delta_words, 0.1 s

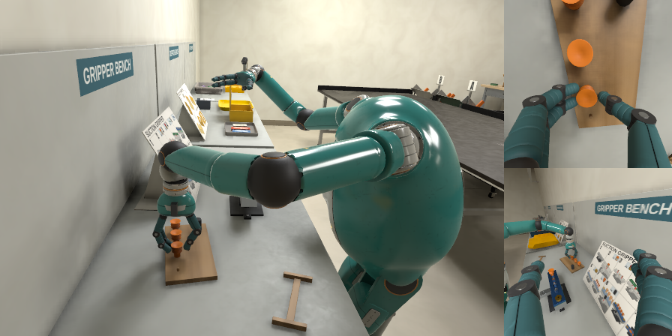R -68 157 1318, -41 13 -90, -91 -3 41, 126, tips 0 -75 146, 12 74 147, -12 74 147. L -163 490 734, 0 100 -1, 100 0 7, 27, tips 0 23 145, 12 -21 147, -12 -22 147. Base. Camera 536, 2 35 94, 100 -5 0

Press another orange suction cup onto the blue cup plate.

R right 0 L right 0 close 20t500496500i500506500m500505500 B500500500
